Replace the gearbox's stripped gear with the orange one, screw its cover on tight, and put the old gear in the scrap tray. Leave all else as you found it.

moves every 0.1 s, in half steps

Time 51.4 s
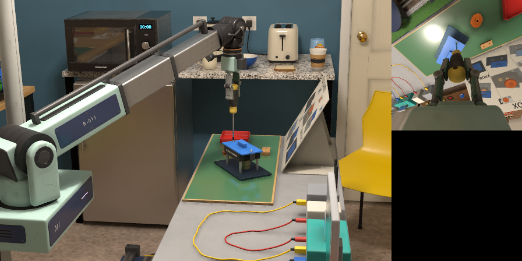C516 R528629794500600502546498589032e511579775

R501506499500344500500
R501506499499344499500
R501506499499344499500
R501506499499344499500
R503506500499342499500
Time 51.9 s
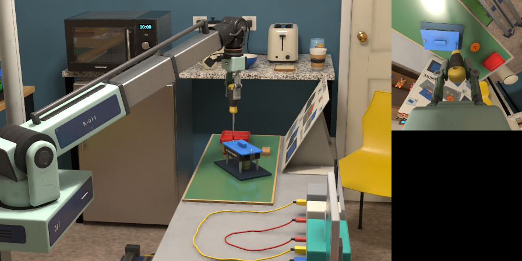C516 R528629793499600502441498581032e512579775

R503506500499342499500
R503506500499342499500
R501506501499344499500
R501506501499344499500
R501506501497344497500
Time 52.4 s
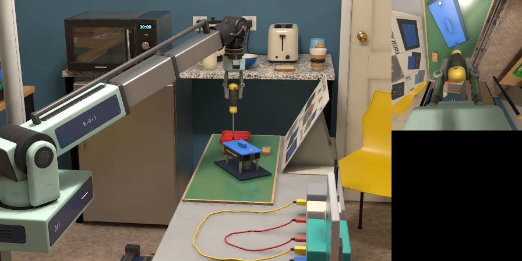C516 R528629794498600500402498482032e513578776

R500506500500344497500
R500506500500344497500
R500506500500344497500
R501506501499342499500
R501506501499342499500
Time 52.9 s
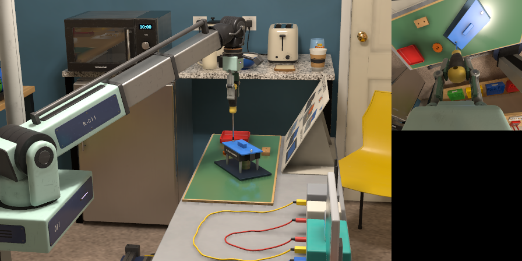C516 R528629794500600499472499404032e512578777

R501506501499352499500
R500506500499394499500
R500506500500440500500
R501506499500478500500
hold
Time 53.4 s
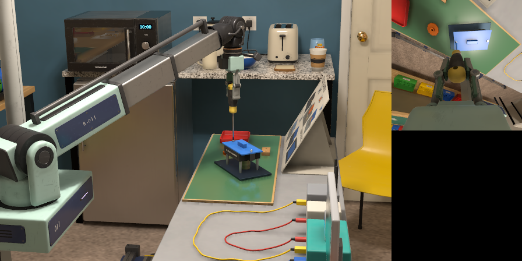C516 R528629794501600500540499408032e511578777

hold
hold
R501496501
R500488503497508500500
R500484503499550501500
R500482500500596500500
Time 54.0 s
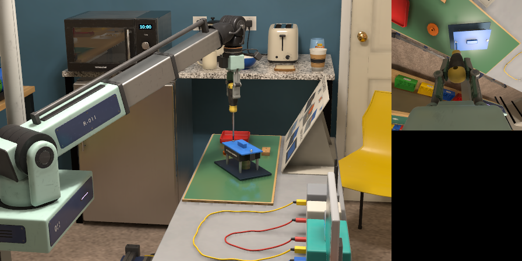C516 R528628794500600499535499406032e511577777

R500490497500634500500
R500496497500650500500
R499498499500654500500
R500500500500654500500
R500500500500654500500
